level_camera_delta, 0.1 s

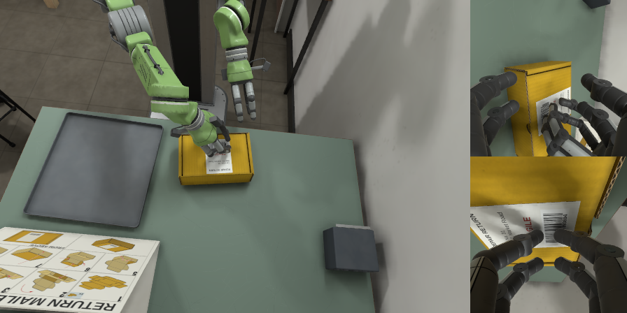R 30 710 359, 50 87 2, -8 2 100, 10, tips 19 -12 146, 18 14 147, -18 14 147, -18 -14 147. L 95 661 437, 22 66 -71, -1 -73 -68, 69, tips 18 43 147, 18 -42 146, -18 -43 147, -18 43 147. Base. Camera 808, 9 91 41, 100 -10 0

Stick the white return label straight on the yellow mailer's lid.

R495492510501499505509t500499500i500508503m500500500r500500500 L500500500500500500501t500501500i500500500m500500500r500500500
